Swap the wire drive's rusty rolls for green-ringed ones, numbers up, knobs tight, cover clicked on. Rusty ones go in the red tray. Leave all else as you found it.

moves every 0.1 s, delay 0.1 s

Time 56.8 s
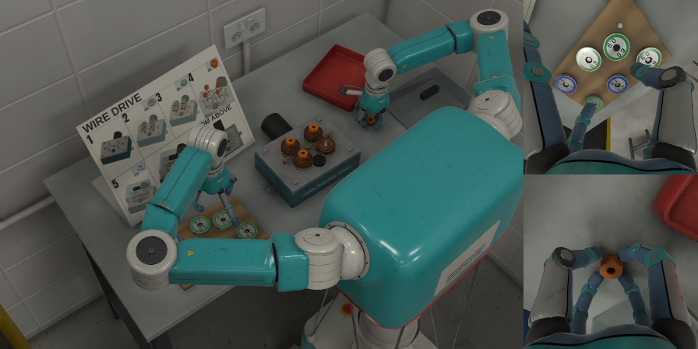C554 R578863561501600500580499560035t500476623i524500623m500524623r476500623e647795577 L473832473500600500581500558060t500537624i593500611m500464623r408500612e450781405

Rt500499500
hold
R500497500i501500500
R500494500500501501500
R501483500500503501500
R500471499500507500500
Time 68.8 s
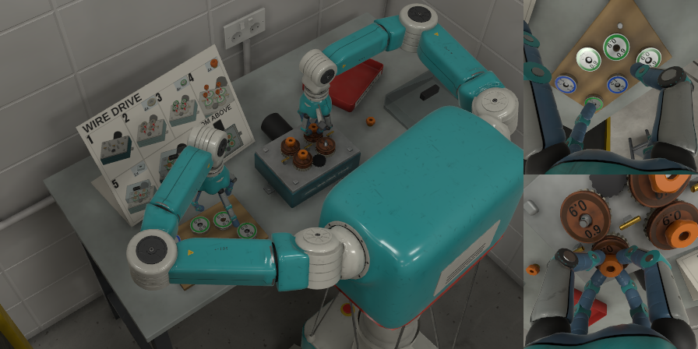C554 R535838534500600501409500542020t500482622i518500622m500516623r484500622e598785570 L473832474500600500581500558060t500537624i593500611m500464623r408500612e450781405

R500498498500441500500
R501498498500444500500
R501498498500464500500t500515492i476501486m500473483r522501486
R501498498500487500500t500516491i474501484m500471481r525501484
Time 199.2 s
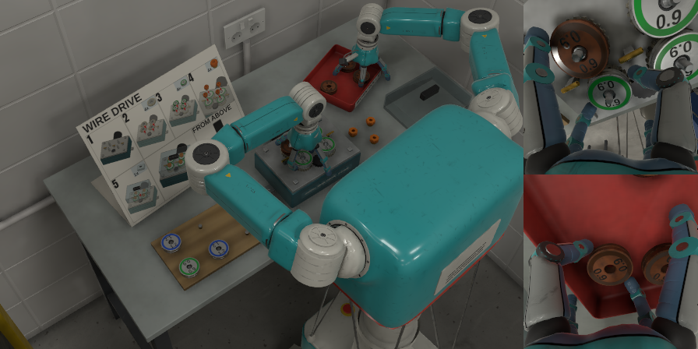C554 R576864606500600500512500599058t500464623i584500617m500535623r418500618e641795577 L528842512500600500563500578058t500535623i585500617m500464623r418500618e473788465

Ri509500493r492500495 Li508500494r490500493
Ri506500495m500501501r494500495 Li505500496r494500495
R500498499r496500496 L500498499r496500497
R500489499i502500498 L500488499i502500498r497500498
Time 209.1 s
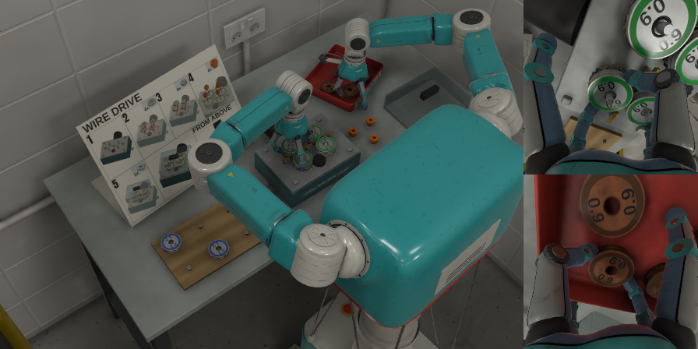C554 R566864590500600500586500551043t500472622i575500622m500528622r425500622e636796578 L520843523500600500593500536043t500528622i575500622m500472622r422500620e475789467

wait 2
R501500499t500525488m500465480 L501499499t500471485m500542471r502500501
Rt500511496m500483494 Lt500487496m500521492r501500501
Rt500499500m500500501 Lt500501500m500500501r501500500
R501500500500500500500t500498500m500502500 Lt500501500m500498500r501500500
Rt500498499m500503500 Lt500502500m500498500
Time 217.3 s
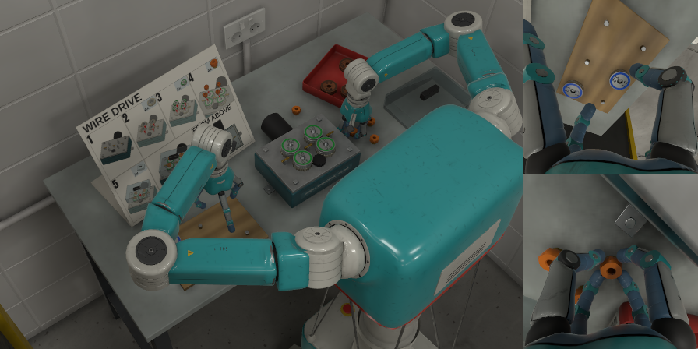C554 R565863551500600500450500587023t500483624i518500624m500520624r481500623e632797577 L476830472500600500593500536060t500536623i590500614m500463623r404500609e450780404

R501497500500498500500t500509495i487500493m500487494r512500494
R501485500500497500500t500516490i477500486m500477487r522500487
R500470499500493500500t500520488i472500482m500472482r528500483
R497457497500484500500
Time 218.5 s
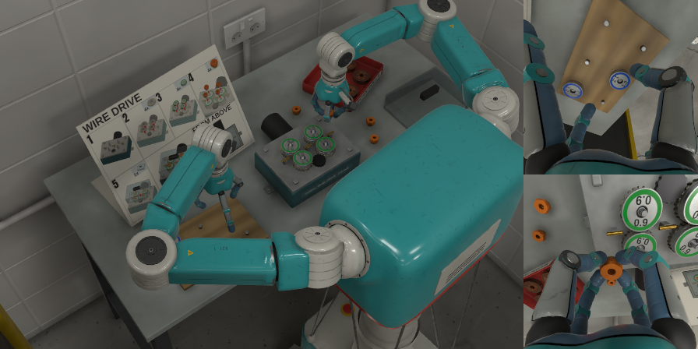C554 R540829536501600500401501516020t500485623i516500622m500518622r483500622e603780572 L475830472500600500593500536060t500536623i590500614m500463623r404500609e450780404

R455498469500471501500
R459501472500471501500
R467504477500471501500
R479508486500473501500
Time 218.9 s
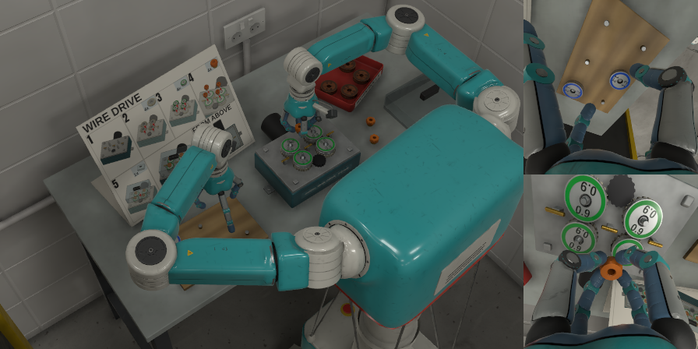C554 R523830524501600500404501473020t500485623i516500622m500518622r483500622e585781561 L475830472500600500593500536060t500536623i590500614m500463623r404500609e450780404

R491511494500478501500
R498508498500487501500
R501502499
hold
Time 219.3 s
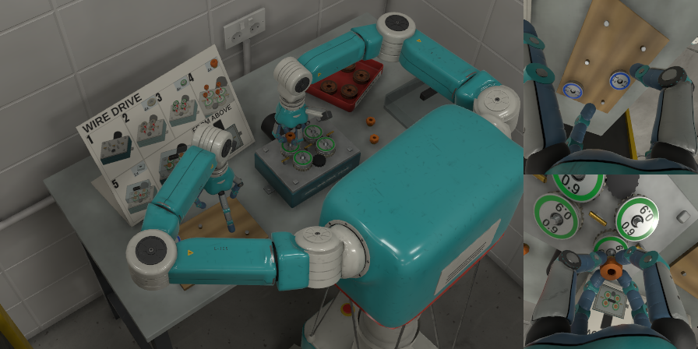C554 R520834523500600499412500453020t500485623i516500622m500518622r483500622e583783560 L476830472500600500593500536060t500536623i590500614m500463623r404500609e450780404

hold
R500502500500502500500
R500505501500505500500
R501505501500512500500
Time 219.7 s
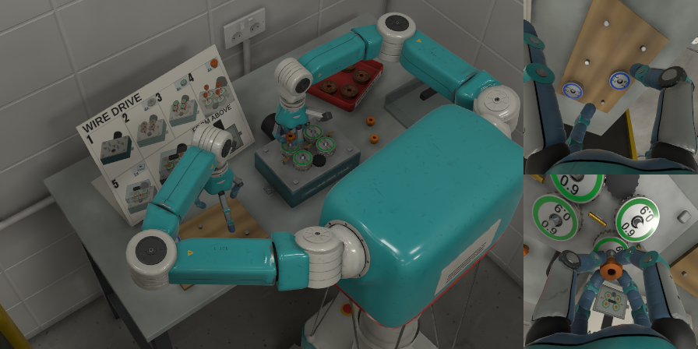C554 R520835523500600499410500456020t500485623i516500622m500518622r483500622e583784560 L475830472500600500593500536060t500536623i590500614m500463623r404500609e450780404

R501503500500520500500
R501503499500527500500
R501504499500532500500
R501505500500538499500
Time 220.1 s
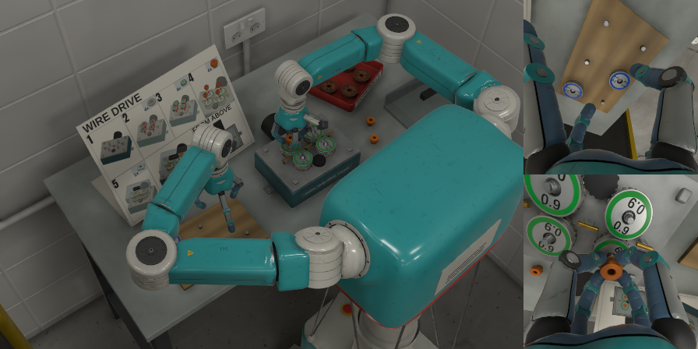C554 R520837523500600499400500492020t500485623i516500622m500518622r483500622e583785560 L476830472500600500593500536060t500536623i590500614m500463623r404500609e450780404

R500503500500543499500
R500501500501549500500
R501501500501555500500
R500501500500558500500
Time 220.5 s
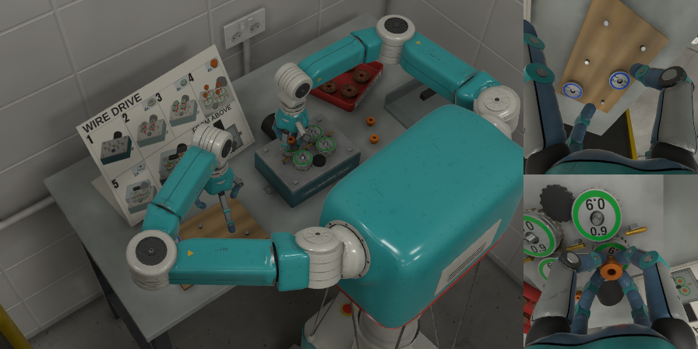C554 R520838522500600500419500559020t500485623i516500622m500518622r483500622e583785560 L476830472500600500593500536060t500536623i590500614m500463623r404500609e450780404

R500501500499558500500
R500501500500558500500
R500501500500559500500
R500501500500558500500
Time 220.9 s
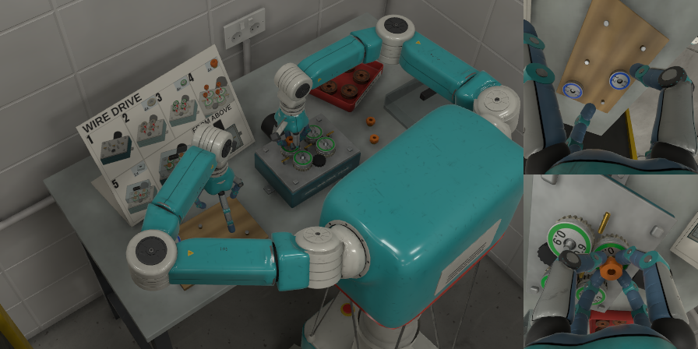C554 R520838522500600500492500600020t500485623i516500622m500518622r483500622e583785560 L476830472500600500593500536060t500536623i590500614m500463623r404500609e450780404

R500501500500558500500
R500501500500558500500
R500501500499558500500
R500501500499559500500
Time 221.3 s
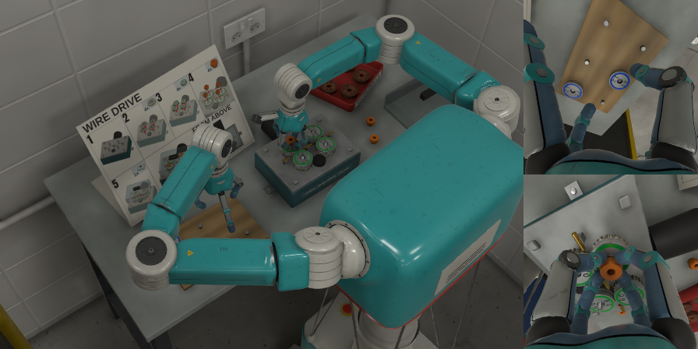C554 R520838522499600500570500572020t500485623i516500622m500518622r483500622e583785560 L476830472500600500593500536060t500536623i590500614m500463623r404500609e450780404

R500501500500558499500e499505499
R500501500500558499500
R500501500500558500500
R500501500500558500500
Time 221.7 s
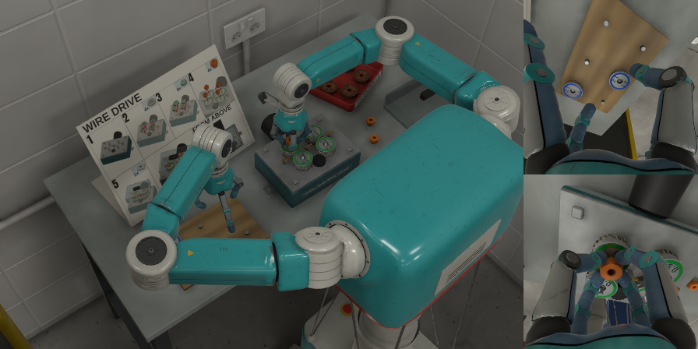C554 R520838523500600500600500494020t500485622i516500622m500518622r483500622e582786559 L476830472500600500593500536060t500536623i590500614m500463623r404500609e450780404

R500501500500558500500
R500501500500558500500
R500501500500558500500
R500501500500559500500
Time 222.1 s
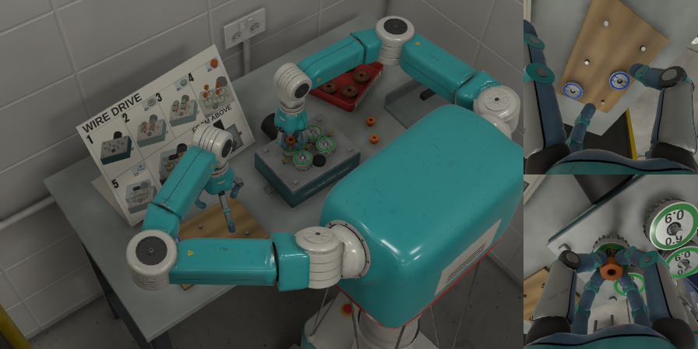C554 R520838523500600500561500421020t500485622i516500622m500518622r483500622e582786559 L476830472500600500593500536060t500536623i590500614m500463623r404500609e450780404

R500501500499558500500
R500501500499558500500
R500501500500559500500
R500501500500558499500e499505499
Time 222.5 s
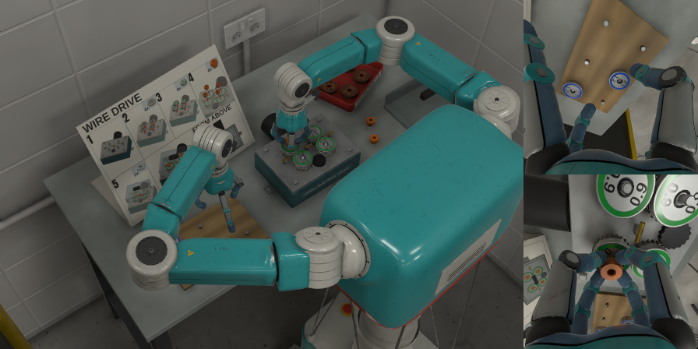C554 R520838523500600500479500402020t500485622i516500622m500518622r483500622e583786560 L476830472500600500593500536060t500536623i590500614m500463623r404500609e450780404

R500501500500554500500
R500501500500535500500
hold
hold
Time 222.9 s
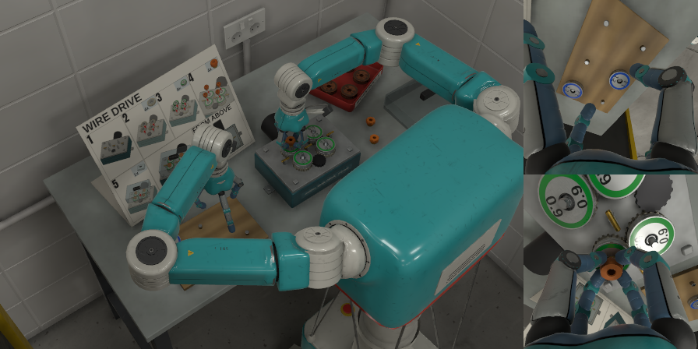C554 R520838523500600500434500425020t500485623i516500622m500518622r483500622e583787560 L476830472500600500593500536060t500536623i590500614m500463623r404500609e450780404

hold
R500499500500500500500
hold
Ri473501483r526501484
Ri473501483r526501484
R500499500i473501483r526501484
Ri473501483r526501484
Ri473501483r526501484
Ri473501483r526501484
Rt500513493i480501489m500480490r519501490
R500500500500499500500t500504499i494500498m500494498r506500498
R500501501500496500500t500499500i501500500m500501500r499500500
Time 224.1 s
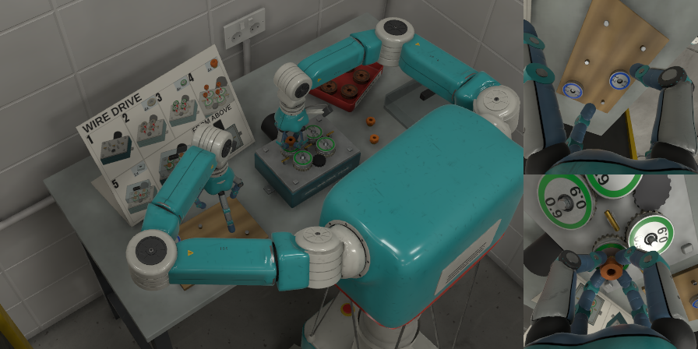C554 R520838523500600500434500425021t500484623i517500623m500518623r483500622e583787560 L476830472500600500593500536060t500536623i590500614m500463623r404500609e450780404

R500501500500487500500t500498500i502500500m500502500r498500500
R500501500500475500500t500497500i503500500m500503500r497500500
R500500499500460500500t500495500i504500500m500504500r496500500
R501499499500447501500t500494500i505500500m500505500r495500501
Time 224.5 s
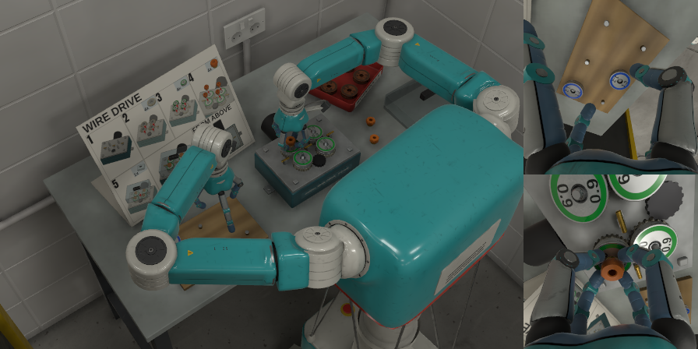C554 R520839523501600500464500407028t500480623i521500623m500522623r480500622e583787560 L475830472500600500593500536060t500536623i590500614m500463623r404500609e450780404

R501498498500442501500
R501498499500441500500m500501500
R500498499500441500500t500499500i501500500
R500498499501442500500r499500500
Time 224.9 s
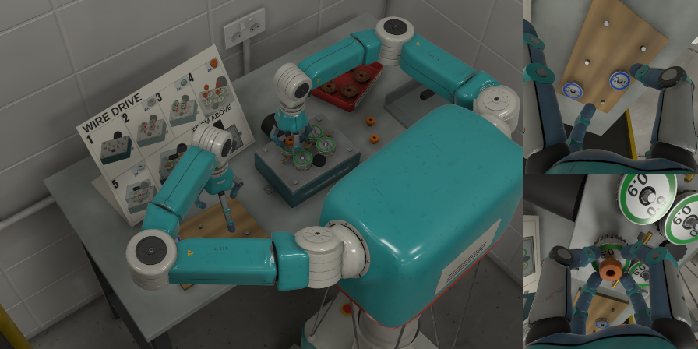C554 R520838523500600500547500412036t500476623i525500623m500525623r476500623e583786560 L475830472500600500593500536060t500536623i590500614m500463623r404500609e450780404

R501498499501441501500
R501498499500440501500
R501499500500440500500
R501499500500441500500
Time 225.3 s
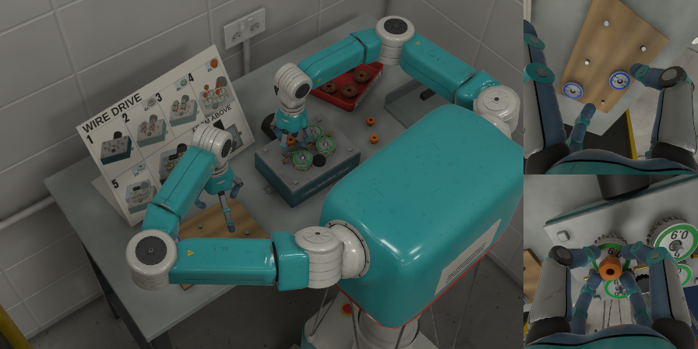C554 R520838523500600500598500480036t500476623i525500623m500525623r476500623e583786560 L476830472500600500593500536060t500536623i590500614m500463623r404500609e450780404

R500498499500441500500
R500498499500441500500
R501498499500441500500
R501498500500442501500
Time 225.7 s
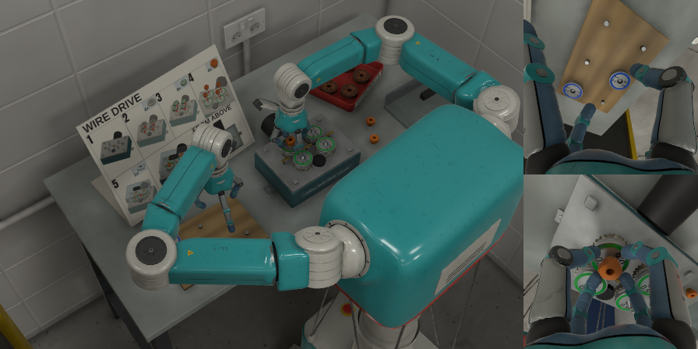C554 R520838523500600500578500562036t500476623i525500623m500525623r475500623e583785560 L475830472500600500593500536060t500536623i590500614m500463623r404500609e450780404

R501498500500441501500
R501498499500441500500
R500498499500441500500
R500499499500441500500
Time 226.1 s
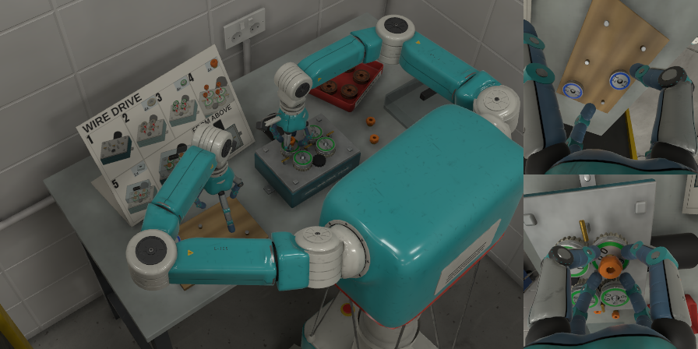C554 R520838523500600500503500600036t500476623i525500623m500525623r475500623e583785560 L475830472500600500593500536060t500536623i590500614m500463623r404500609e450780404

R501499499500442501500
R501498500500441501500
R500498500500441500500
R500498499501441500500
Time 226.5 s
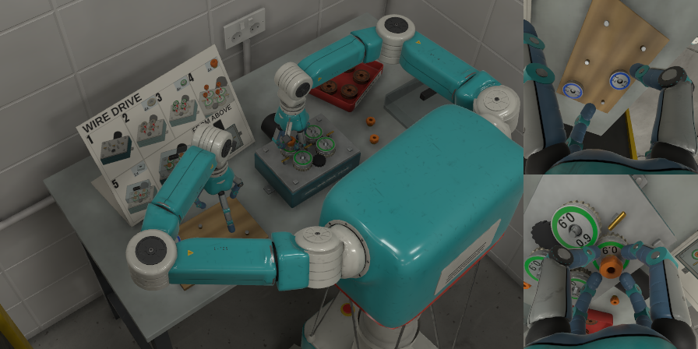C554 R520838523500600499426500567036t500476623i525500623m500525623r475500623e583785560 L476830472500600500593500536060t500536623i590500614m500463623r404500609e450780404

R501499499501440500500
R501498500500441500500
R501498500500442500500
R500498499500447500500
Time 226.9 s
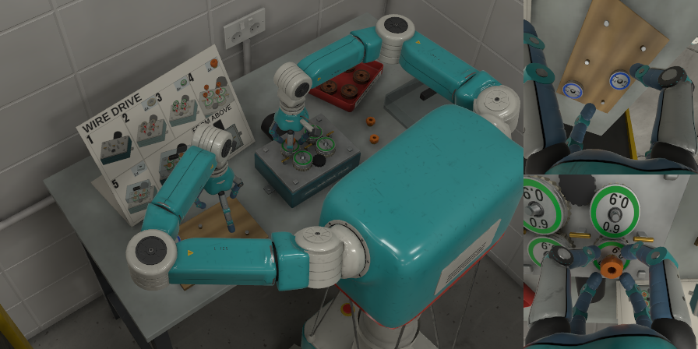C554 R520838523500600500401500486036t500476623i525500623m500525623r475500623e583785560 L476830472500600500593500536060t500536623i590500614m500463623r404500609e450780404

R500499499500468500500
R501499499500488500500
hold
hold
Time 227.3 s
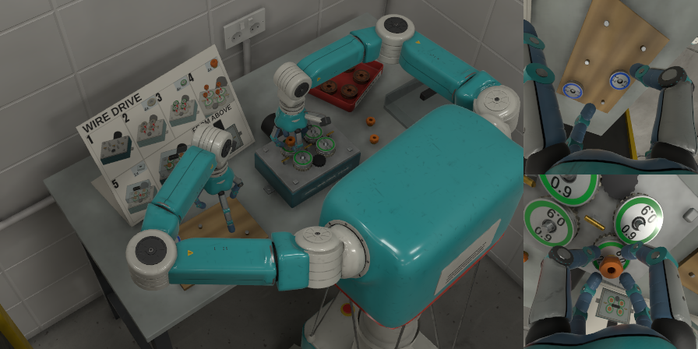C554 R520838523500600500409500458036t500476623i525500623m500525623r475500623e583785560 L476830472500600500593500536060t500536623i590500614m500463623r404500609e450780404

R500498500500502500500t500505500i495500500m500496500r505500500
R500498500500504500500
R500499499500512500500t500505500i495500500m500496500r505500500
R501499499500523500500t500505500i494500500m500496500r506500500
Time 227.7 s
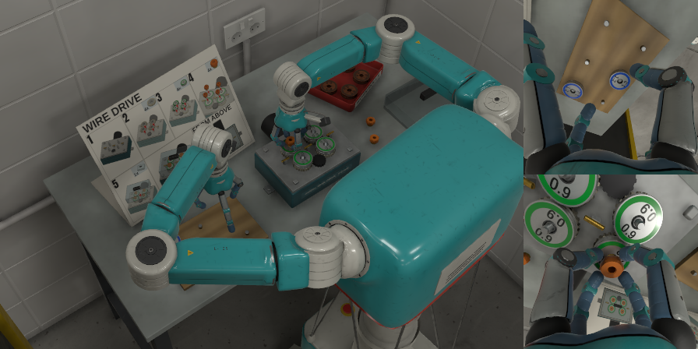C554 R520838523501600500406500466027t500480623i520500623m500521623r480500623e583785560 L476830472500600500593500536060t500536623i590500614m500463623r404500609e450780404

R501499499500539500500t500505500i494500500m500496500r506500500
R501499499500552500500t500500499i499500500m500496501r506500500
R500499500500557500500t500505497i492500496m500494497r508500496
R500499500500559500500t500514493i480500489m500482490r519500489
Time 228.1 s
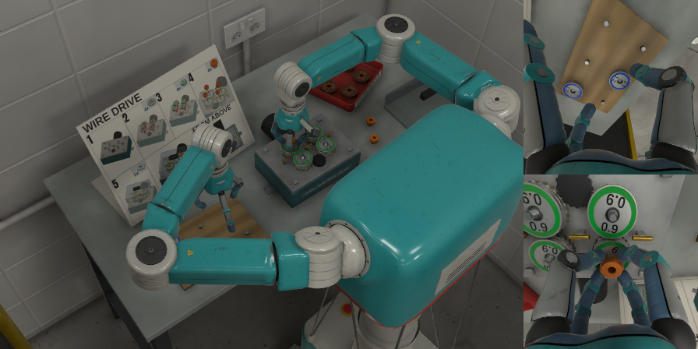C554 R520838523500600500406500533024t500482623i519500624m500519624r483500624e583784560 L476830472500600500593500536060t500536623i590500614m500463623r404500609e450780404

R500499499500560500500t500521488i470500480m500473482r529500480
R500498499500560500500t500522487i468500478m500472481r530500479
R500498500500559500500i469500479
R500498500500559500500e500503500
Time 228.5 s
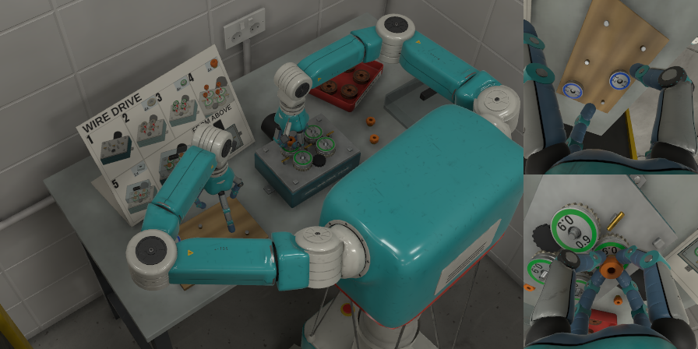C554 R520838523500600499465501594020t500484622i517500623m500517622r484500623e583784560 L476830472500600500593500536060t500536623i590500614m500463623r404500609e450780404

R500498500500560500500m500473482
R500498500500559500500
R500498500500559500500
R500498500500559500500
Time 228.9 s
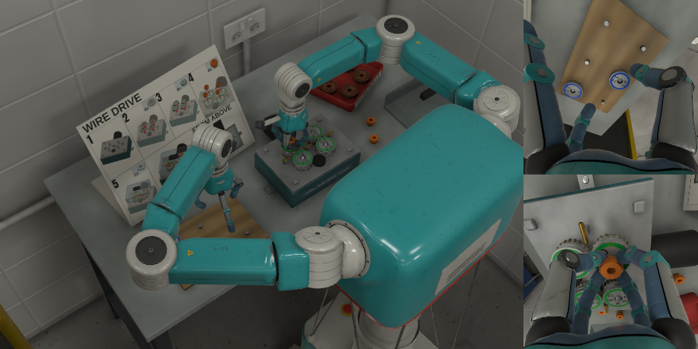C554 R520838522500600500549500587020t500484622i517500623m500517622r484500623e583785560 L476830472500600500593500536060t500536623i590500614m500463623r404500609e450780404

R500498501500559500500
R501498501500559500500
R501498501500559499500
R501498501500559499500
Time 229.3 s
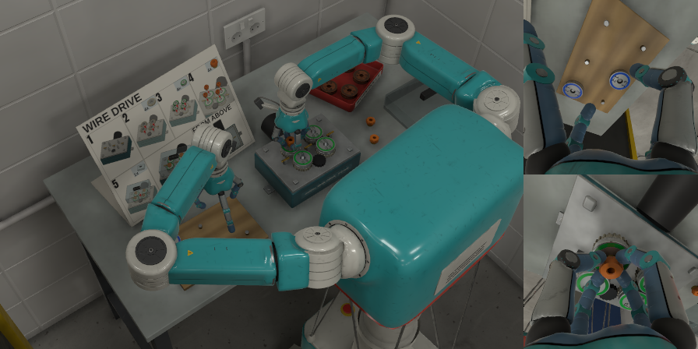C554 R520838522500600499598500519020t500484622i517500623m500517622r484500623e583785560 L475830472500600500593500536060t500536623i590500614m500463623r404500609e450780404

R501498500501559499500
R501498500501560500500e500503500
R501498500500559500500
R501498500500559500500
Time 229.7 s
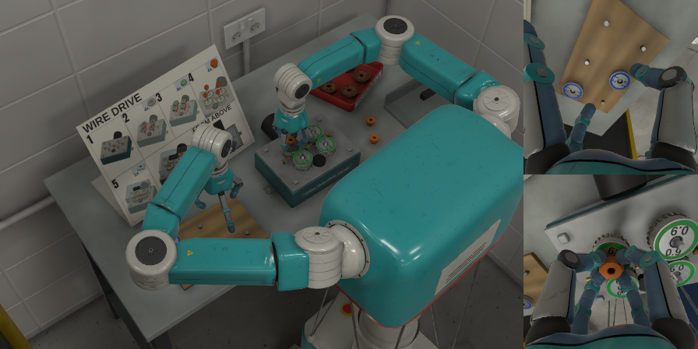C554 R520838523500600500578500437020t500484622i517500623m500517622r484500623e583786560 L475830472500600500593500536060t500536623i590500614m500463623r404500609e450780404

R501498500500559499500 L501498499
R501498500500559499500
R501498500500559500500
R501498500500560500500
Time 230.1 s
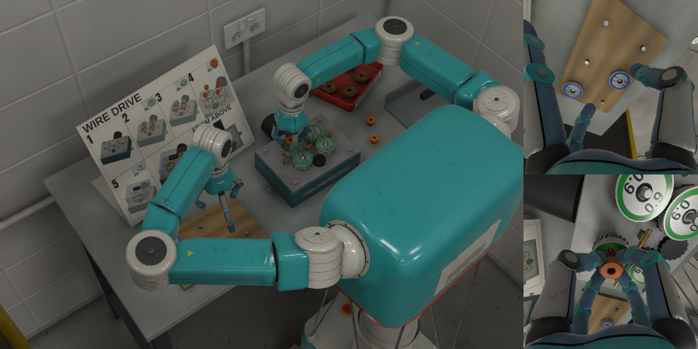C554 R520838523500600500502500400020t500484622i517500623m500517622r484500623e582786559 L476830472500600500593500536060t500536623i590500614m500463623r404500609e450780404

R501498500500560500500
R501498500500555500500
R501498499500535500500
hold
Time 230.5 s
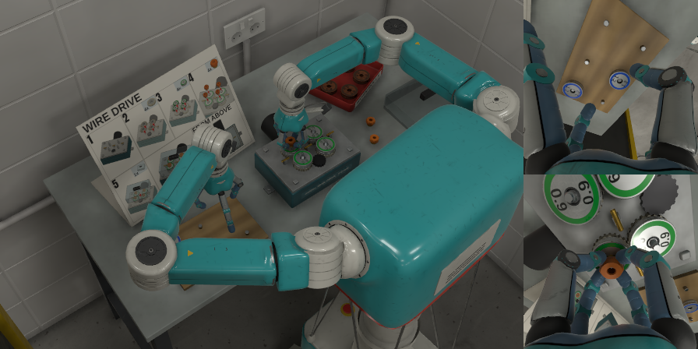C554 R520838523500600500434500425020t500484622i517500623m500517622r484500623e583786560 L476830472500600500593500536060t500536623i590500614m500463623r404500609e450780404

hold
hold
Ri470499480r530499479
hold
R501497499
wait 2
Rt500511495i483499492m500485493r517499491
R501497499500497500500t500501500i499500500m500499500r501500500
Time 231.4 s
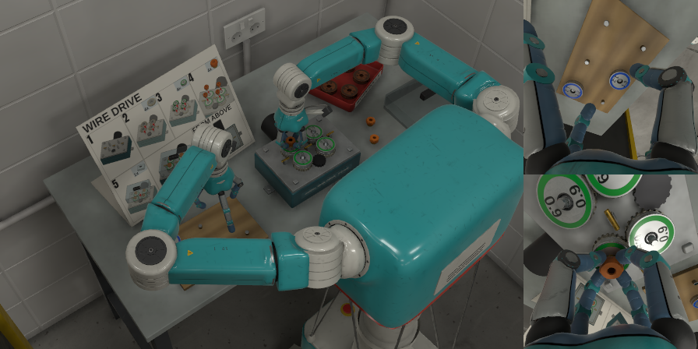C554 R520838523501600500433500425020t500484623i517500623m500517622r484500623e582786560 L476830472500600500593500536060t500536623i590500614m500463623r404500609e450780404

R501497499500488500500t500499500i501500500m500501500r499500500
R501498499500477500500t500498499i502500499m500502499r498500499
R501498499500461500500t500497499i503500499m500503499r497500499
R501498499500449500500t500495500i505500500m500505500r494500500
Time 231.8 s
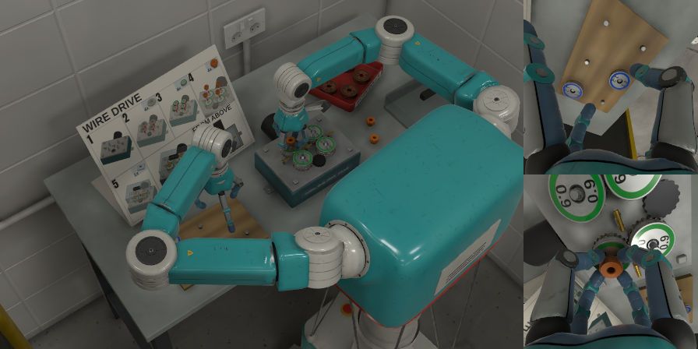C554 R520838523501600500462500407026t500481622i520500623m500520622r480500623e582785559 L476830472500600500593500536060t500536623i590500614m500463623r404500609e450780404

R501499499500443500500t500495500m500505501r493500500
R501499499500441501500m500503501r496500500
R501499499500441501500i502500500
R501499500500441500500
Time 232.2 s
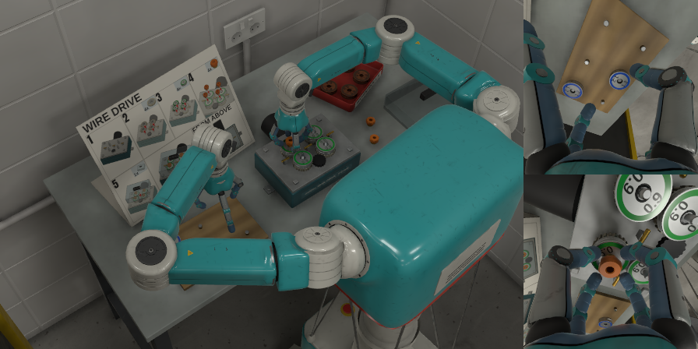C554 R520838522500600500545500411035t500476622i524500623m500524623r475500623e583785560 L476830472500600500593500536060t500536623i590500614m500463623r404500609e450780404

R500499500500441500500t500499501
R500498499500441500500
R501498499500441500500
R501498499500441501500
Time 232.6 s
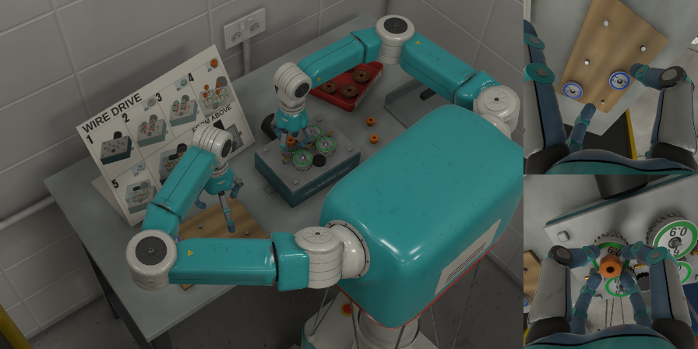C554 R520838522500600500597500477036t500475623i525500623m500525623r475500623e583785560 L476830472500600500593500536060t500536623i590500614m500463623r404500609e450780404

R501499500500441501500
R500499500501442500500
R500499499501442500500
R500498499500441500500
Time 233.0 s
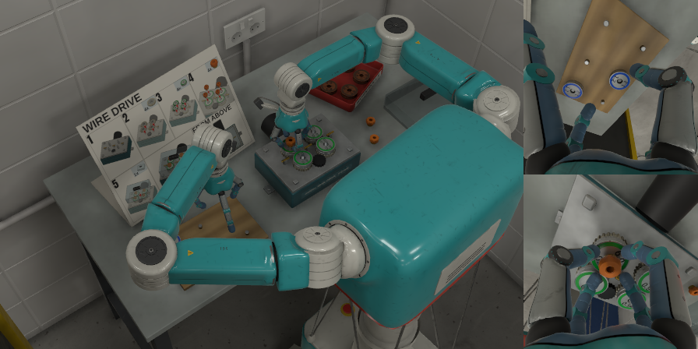C554 R520838522500600501581500559036t500475623i525500623m500525623r475500623e582785560 L476830472500600500593500536060t500536623i590500614m500463623r404500609e450780404

R501498499500440500500
R501498500500441501500
R501499500500441501500
R501499499500441500500
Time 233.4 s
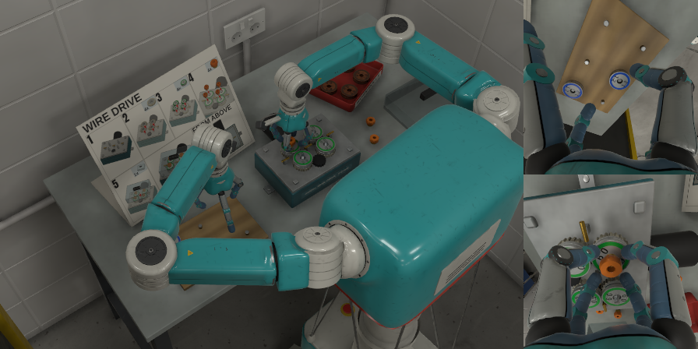C554 R520838523499600500506500600036t500475623i525500623m500525623r475500623e583785560 L476830472500600500593500536060t500536623i590500614m500463623r404500609e450780404

R500499499500441500500
R500498499500441500500
R501498499500441500500
R501498500500441500500
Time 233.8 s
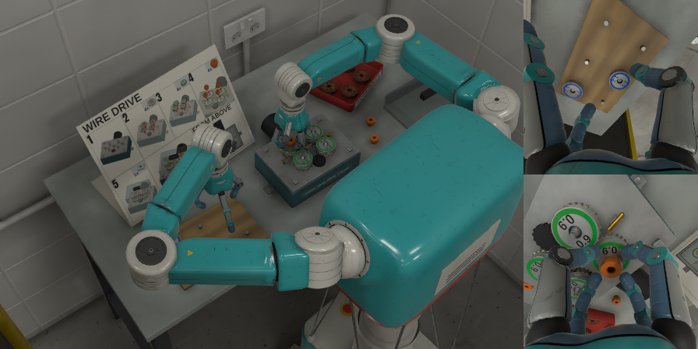C554 R520838522500600500428500569036t500475623i525500623m500525623r475500623e583785560 L476830472500600500593500536060t500536623i590500614m500463623r404500609e450780404

R500499500500441500500
R500499500500441500500
R501499499500441501500
R501498499500445501500
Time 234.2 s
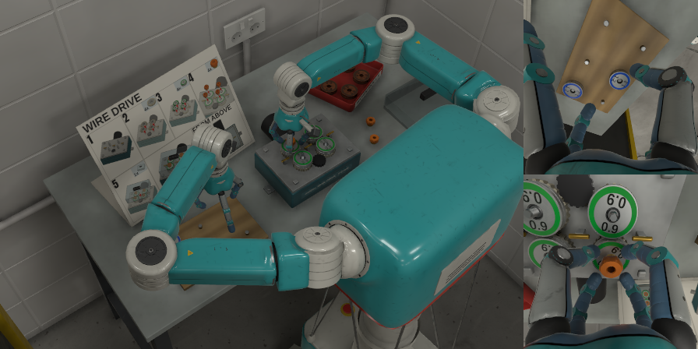C554 R520838522500600499401500489036t500475623i525500623m500525623r475500623e583785560 L476830472500600500593500536060t500536623i590500614m500463623r404500609e450780404

R501498499501465500500
R500499499501487500500
R500499499500498500500
hold
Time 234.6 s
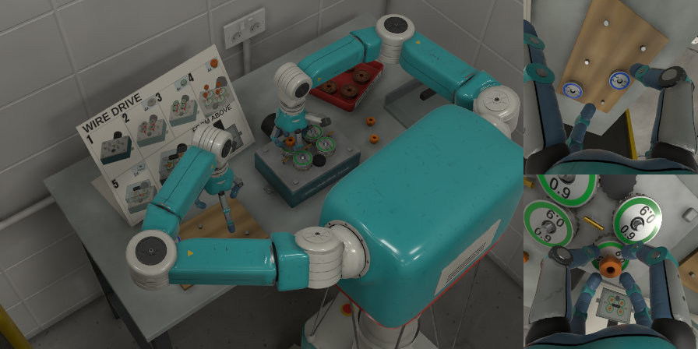C554 R520838522500600500409500459036t500475623i525500623m500525623r475500623e583785560 L476830472500600500593500536060t500536623i590500614m500463623r404500609e450780404

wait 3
R501499500
hold
R500499500
hold
hold
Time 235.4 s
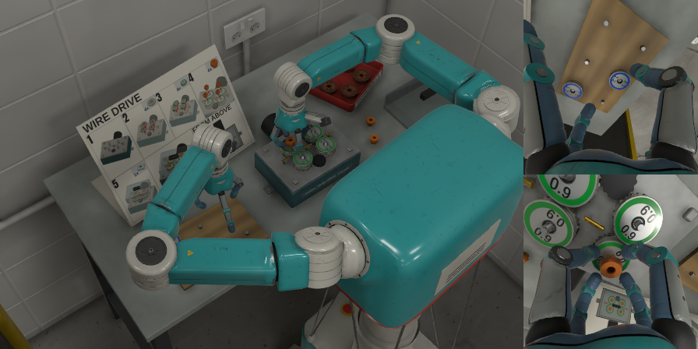C554 R520838523500600500409500459036t500475623i525500623m500525623r475500623e583785560 L476830472500600500593500536060t500536623i590500614m500463623r404500609e450780404

hold
R501499499500501500500t500506500i495500500m500495500r505500500
R501499499500503500500
R501499499500512500500t500506500i495500500m500495500r505500500
R501498500500523500500t500506500i495500500m500495500r505500500
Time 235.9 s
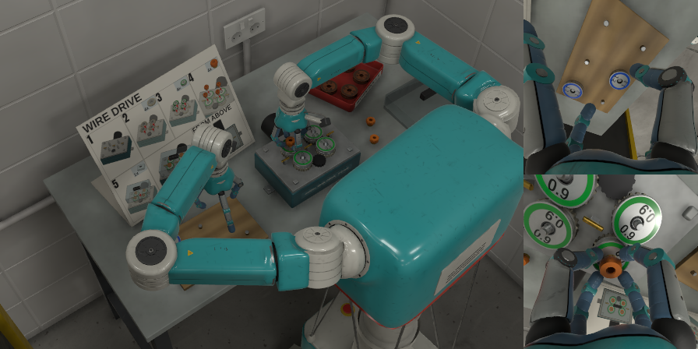C554 R520838522500600499406500467026t500481623i521500623m500520623r479500623e583785560 L476830472500600500593500536060t500536623i590500614m500463623r404500609e450780404

R501498500500538500500t500506500i495500500m500495500r505500500
R500499499500552500500t500501500i495500500m500499500r505500500
R500499499500558500500t500506497i493500497m500492497r506500497
R500499500500558500500t500515492i481500490m500480490r518500490
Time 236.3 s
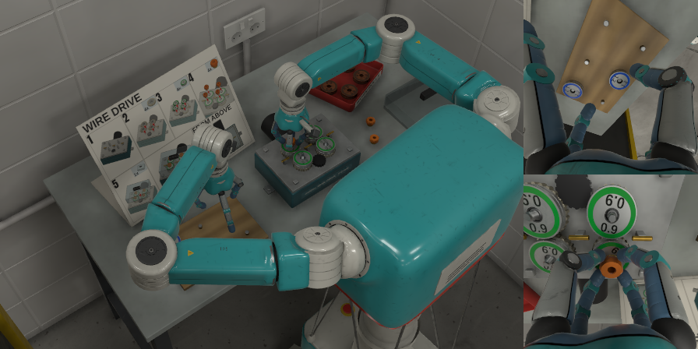C554 R520838522500600499406500534023t500482624i518500624m500519624r482500624e583785560 L476830472500600500593500536060t500536623i590500614m500463623r404500609e450780404

R500499500500559500500t500522486i472500481m500471481r528500481
R500498500500559500500t500524485i470500479m500469479r530500480
R500498500500559500500t500523486e500503500
R501498500500559500500m500470480
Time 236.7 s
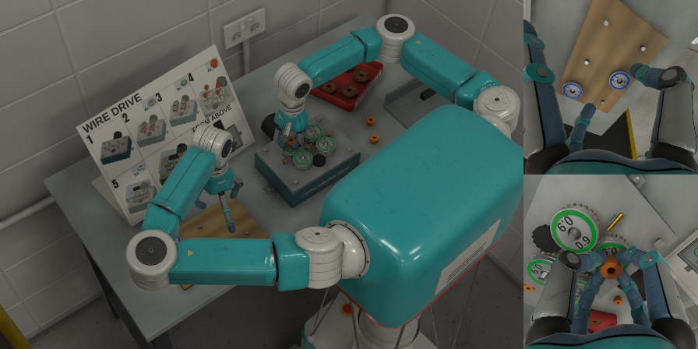C554 R520838522500600500465500594020t500484623i517500623m500517623r483500622e583785560 L476830472500600500593500536060t500536623i590500614m500463623r404500609e450780404

R501498500500559500500
R501498500500559500500
R501498500500559500500
R501498500500559500500
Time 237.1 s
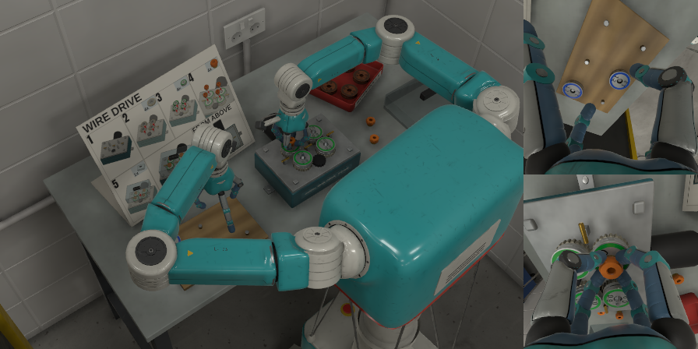C554 R520838522499600500549500587020t500484623i517500623m500517623r483500622e583785560 L476830472500600500593500536060t500536623i590500614m500463623r404500609e450780404

R501498500500559499500
R501498500500560499500
R501498500500559500500
R502498500500559500500
